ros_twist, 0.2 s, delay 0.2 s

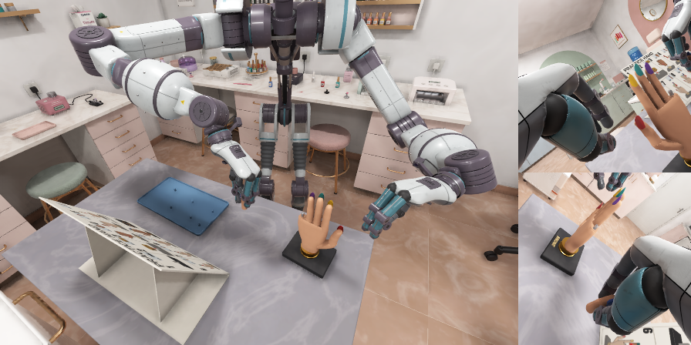R 659 -85 170, 21 -10 -97, 59 80 5, 1, tips 22 43 153, 25 73 155, 9 55 79. L 748 240 194, 36 -57 -74, -40 63 -67, 10, tips 22 -43 153, 30 -73 155, 6 -73 155. Base. Camera 1125 47 646, -77 -13 -62, -13 99 -6

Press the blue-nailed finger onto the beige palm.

right_twist: {linear: {x: 0.012, y: 0.080, z: 0.044}, angular: {x: 0.04, y: 0.02, z: -0.72}}
right_gripper: {position: 0.000}
right_thumb: {thumb_x: 0.000, thumb_y: 0.000, thumb_z: 0.000}
right_index: {index_x: 0.000, index_y: 0.000, index_z: 0.000}
right_middle: {middle_x: 0.000, middle_y: 0.000, middle_z: 0.000}
left_twist: {linear: {x: 0.000, y: 0.000, z: 0.000}, angular: {x: 0.00, y: 0.00, z: 0.00}}
left_gripper: {position: 0.010}
left_thumb: {thumb_x: 0.000, thumb_y: 0.000, thumb_z: 0.000}
left_index: {index_x: 0.000, index_y: 0.000, index_z: 0.000}
left_middle: {middle_x: 0.000, middle_y: 0.000, middle_z: 0.000}
cmd_vel: {linear: {x: 0.000, y: 0.000}, angular: {z: 0.00}}
